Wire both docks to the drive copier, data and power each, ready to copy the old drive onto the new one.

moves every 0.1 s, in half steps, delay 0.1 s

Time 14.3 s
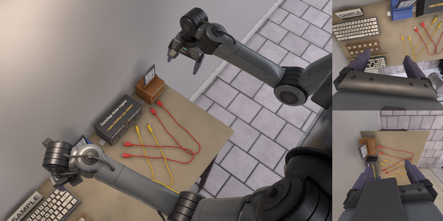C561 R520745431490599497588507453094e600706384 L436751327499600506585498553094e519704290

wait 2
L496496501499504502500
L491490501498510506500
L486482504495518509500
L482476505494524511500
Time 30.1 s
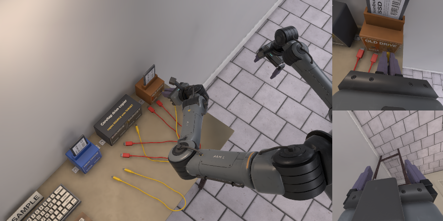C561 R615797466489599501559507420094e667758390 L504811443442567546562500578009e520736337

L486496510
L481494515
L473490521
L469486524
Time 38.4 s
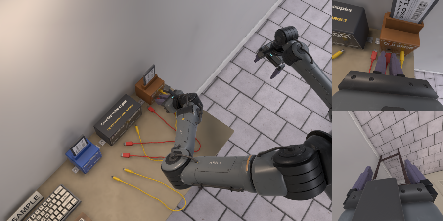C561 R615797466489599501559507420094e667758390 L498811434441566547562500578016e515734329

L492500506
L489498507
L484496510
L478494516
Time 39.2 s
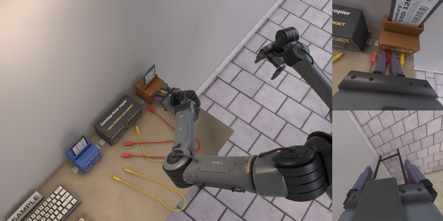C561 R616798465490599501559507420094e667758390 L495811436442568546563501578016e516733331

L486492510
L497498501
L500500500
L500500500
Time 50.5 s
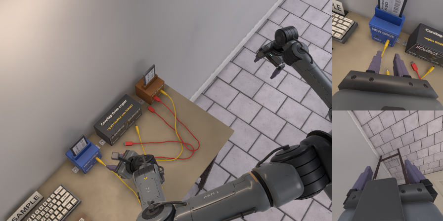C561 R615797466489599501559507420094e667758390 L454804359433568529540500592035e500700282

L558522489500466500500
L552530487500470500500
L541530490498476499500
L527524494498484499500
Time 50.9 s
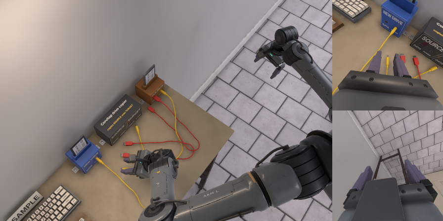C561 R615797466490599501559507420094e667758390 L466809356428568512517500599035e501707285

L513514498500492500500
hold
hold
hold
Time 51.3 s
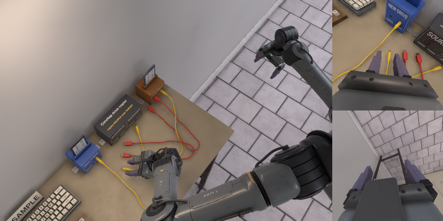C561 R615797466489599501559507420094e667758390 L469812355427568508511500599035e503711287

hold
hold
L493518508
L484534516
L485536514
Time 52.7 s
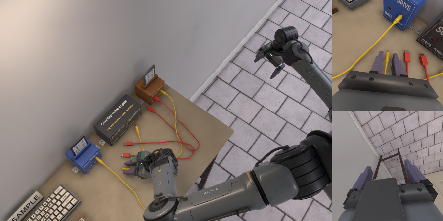C561 R615797466489599501559507420094e667758390 L465820358428568508511500599019e504717291

hold
hold
hold
L501476509500502500500
L506452521500506500500
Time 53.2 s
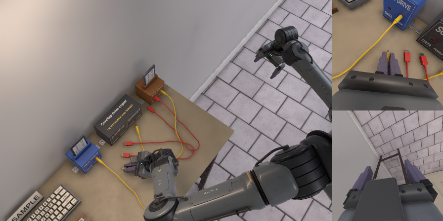C561 R615797466489599501559507420094e667758390 L465820358428568508511500599009e504717291

L511438539500512500500
L519438559500518500500
L529458580500526500500
L538484598500532500500
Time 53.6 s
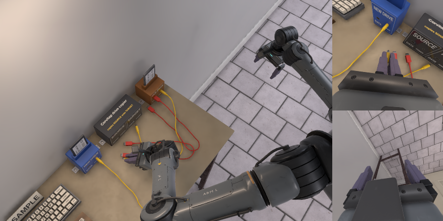C561 R615797466489599501559507420094e667758390 L468808366429568515520500598009e502712289

L543498604500532500500
L543500604500532500500
L543502604500534500500e501520551
L540506601500534500500
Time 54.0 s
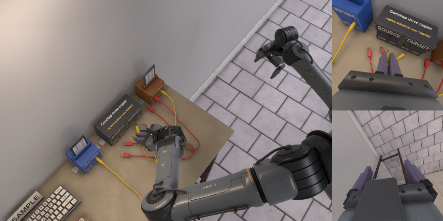C561 R615797466490599501559507420094e667758390 L477806389434569531543500590009e502716298

L527520588501528498500
L514534569501520498500
L498526546
L485510527500504500500
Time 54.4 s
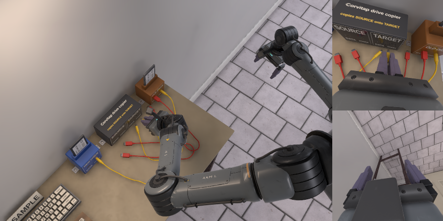C561 R615797466490599502559507420094e667759390 L483811409443569545562500578009e505723311

L486502510
hold
hold
hold
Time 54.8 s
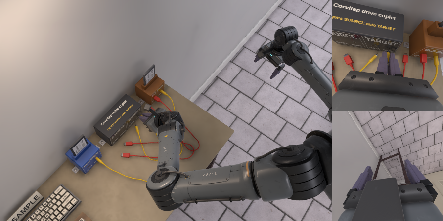C561 R615797466489599501559507420094e667759390 L481811412444569545563500578009e505723312

L500500500
hold
L497500503
L494500505
L494500506
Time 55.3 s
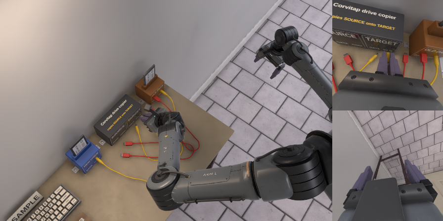C561 R615797466489599501559507420094e667759390 L481811412443569545563500578009e505723312

L494500506
L492498506
L491498508
L486494512
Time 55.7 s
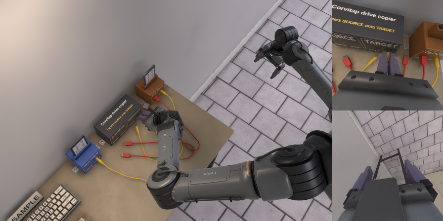C561 R615797466489599501559507420094e667759390 L480811413444569545563500578009e505723313

L478492518
L470488522
L467486525
L470484522505498504500
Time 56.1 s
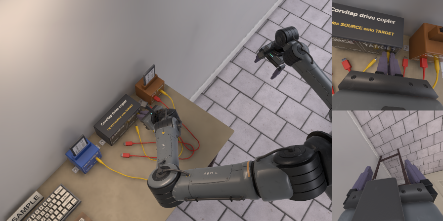C561 R615797466490599501559507420094e667759390 L478811414445571544563501578010e505723314

L473486521
L486492510
L501498498
L503500497
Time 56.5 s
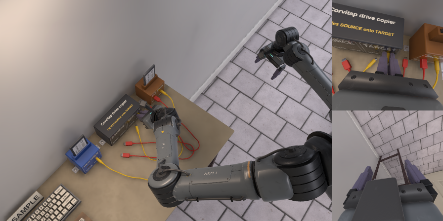C561 R615797466490599501559507420094e667759390 L478811414445571544563500578009e505723314

hold
hold
L500500500500500500526
hold
L500500500
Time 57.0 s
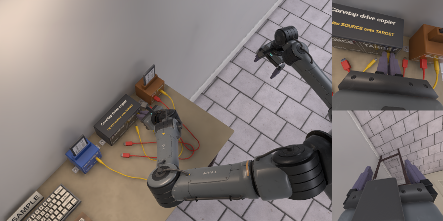C561 R615797466489599501559507420094e667759390 L478811414443569545562500578009e505724314

hold
hold
hold
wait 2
L509480492
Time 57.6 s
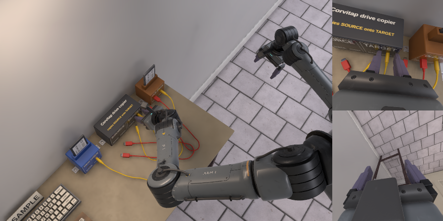C561 R615797466489599501559507420094e667759390 L478811414443569545562500578035e505724314

L517462480500498500500
L508466463500486500500
L493480448499474502500
L482492444501466503500
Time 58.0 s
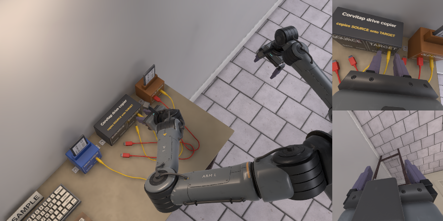C561 R615797466489599501559507420094e667759390 L480805408440569541556500583035e503721308

L478500443501464503500
L476506442499464502500
L476508444499464502500
L475518446501464503500
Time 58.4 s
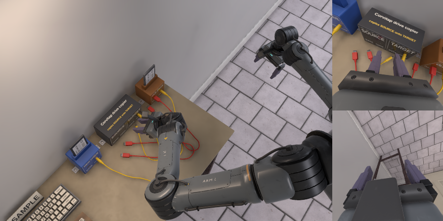C561 R615797466489599501559507420094e667759390 L475805397431567526536500593035e504722305

L478530449501466503500
L485530460500474500500
L490524472500482500500
L494512486
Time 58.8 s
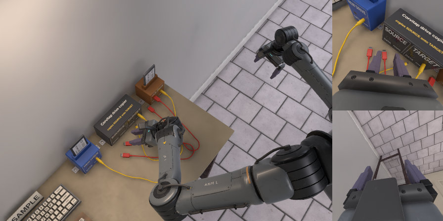C561 R615797466490599501559507420094e667759390 L470811385426567508510500599035e508728304

L499504497
hold
hold
hold
hold
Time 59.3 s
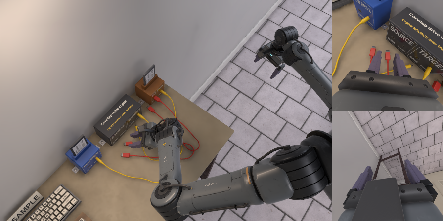C561 R615797466489599501559507420094e667759390 L470812384426566506508500600035e508728304

L497506503500492500500
L492514506500484500500
L491522508500482500500
L488526505500484500500
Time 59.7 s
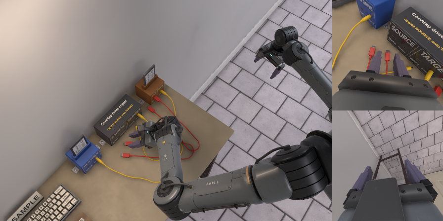C561 R615797466490599501559507420094e667759390 L469814385425566500500500600035e510731307

L487528502
L487524500
L494514500500500500500
L498504499
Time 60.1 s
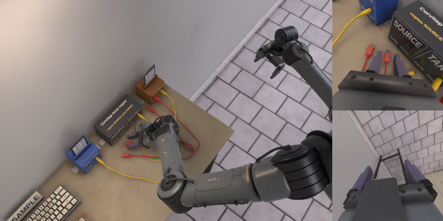C561 R615797466490599501559507420094e667759390 L466820386425566496495500600035e513734312

hold
L500500500500500500465
hold
hold
hold
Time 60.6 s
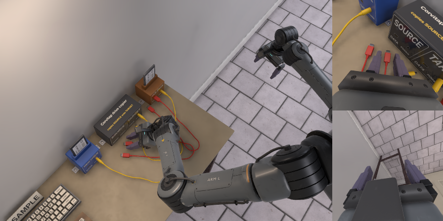C561 R615797466489599501559507420094e667759390 L466820386425566496495500600033e513734312

hold
hold
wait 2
L496478492500502500500
L492456485500506500500
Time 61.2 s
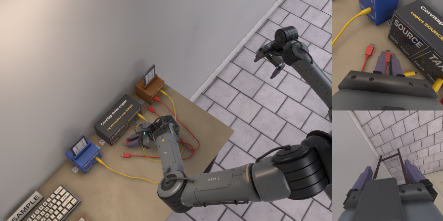C561 R615797466489599501559507420094e667759390 L466820386425566496495500600016e513734312

L481440473500514500500
L474436462500520500500
L465456451500526500500
L459484445500532500500
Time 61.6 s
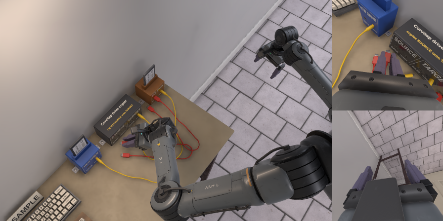C561 R615797466489599501559507420094e667759390 L463808380425566504505500600016e507726301

L454498439500536500500
L454500439500536500500
L456500440500536500500
L456500440500534500500
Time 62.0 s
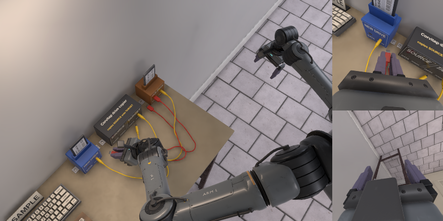C561 R615797466489599501559507420094e667759390 L453806367429566523530500595016e501709288

L454502439500534500500
L455506444500534500500
L456520459500528500500
L457534478500522500500
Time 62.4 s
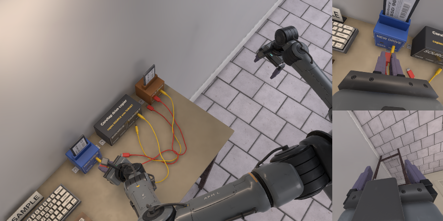C561 R615797466489599501559507420094e667759390 L443806354437566540554500584016e501699281

L466526500501512498500
L476510511
L484502510
hold
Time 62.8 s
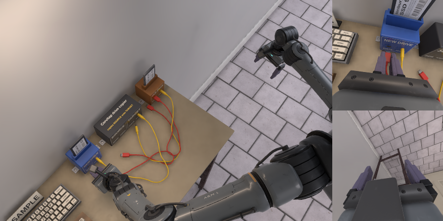C561 R615797466489599501559507420094e667759390 L435811353442567547563500578016e501704282

hold
hold
L497498503
L496498507
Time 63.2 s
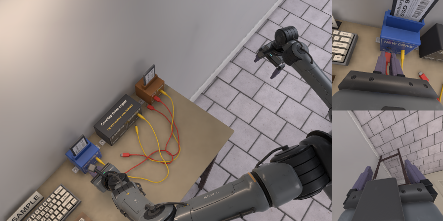C561 R615797466489599501559507420094e667759390 L434811353442567546562500578016e501704283

L494498506
L492498506
L492498506
L491498508
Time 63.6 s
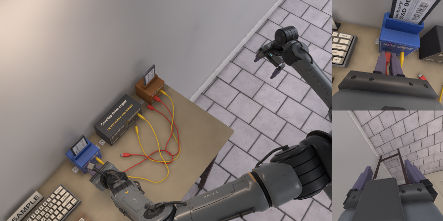C561 R615797466489599501559507420094e667759390 L433811355442567546562500578016e501705284

L486496510
L481494515
L473492521501500503500
L467488525
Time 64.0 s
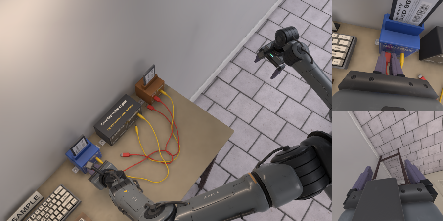C561 R615797466490599501559507420094e667759390 L432811355443568546562500578016e501705284

L467488525
L474488521
L489494509
L500500500
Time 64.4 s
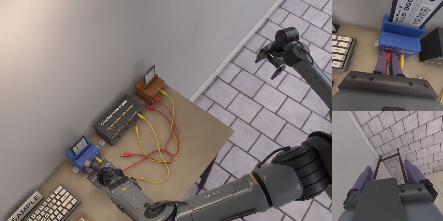C561 R616798465490599501559507420094e667759390 L431811356443569545563500578016e501706285

L502500501
L502500501
hold
hold
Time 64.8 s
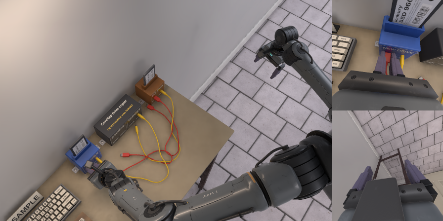C561 R615797466489599501559507420094e667759390 L431811356442567546562500578016e501706285

L502500501500500500519
hold
L499500502
hold
L500500500
hold
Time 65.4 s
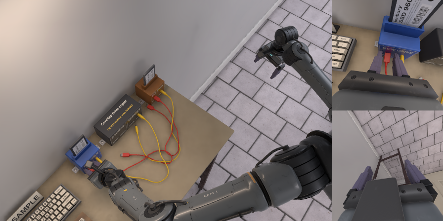C561 R615797466489599501559507420094e667759390 L431811356442567546562500578035e501706285

hold
hold
L511480493
L524464489500504500500
L542466513500514500500
